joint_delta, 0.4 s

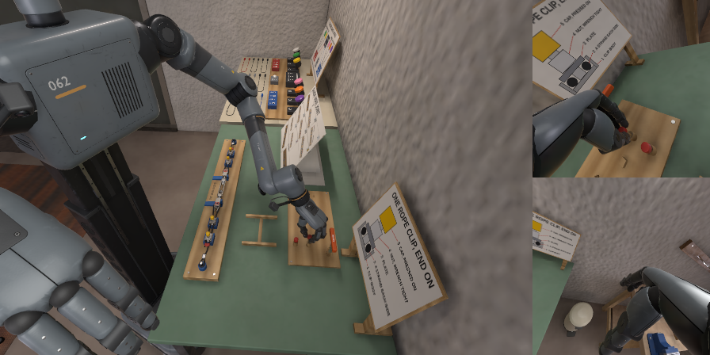R joints 26 51 8 138 55 -115 40, 477 -283 532, 0 0 -100, 100 0 0, 96, tips 17 -13 122, 29 106 123, 6 107 125, -18 107 121. L joints 25 49 -64 87 11 -38 66, 570 217 65, 0 1 -100, -100 10 0, 7, tips 17 -34 124, 24 -57 124, 6 -58 125, -13 -41 61. Torso joints 863. Base. Camera 671 -299 794, -34 65 -68, 88 47 2

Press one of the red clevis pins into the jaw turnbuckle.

R499500500501499500500500 L413571521658421428574493t500494499i500502499m500503499r500500500 B500500500
